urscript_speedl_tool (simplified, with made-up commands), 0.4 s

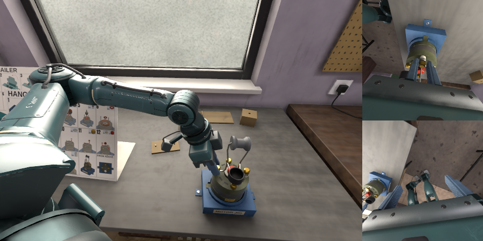R 396 242 37, 0 100 0, 57 0 -82, 110. L 96 379 280, 43 90 -6, 15 -1 99, 21. Base. Camera 526, 0 61 79, 100 0 0

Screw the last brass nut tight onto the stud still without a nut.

right: speedl(in_tool([0.000, 0.000, 0.000, 0.00, 0.00, 0.00]), a=5)
right: rq_move(0)
left: speedl(in_tool([-0.005, -0.012, 0.001, -0.76, 0.00, -1.57]), a=5)
left: rq_move(206)
set_base([0.000, 0.000, 0.000])
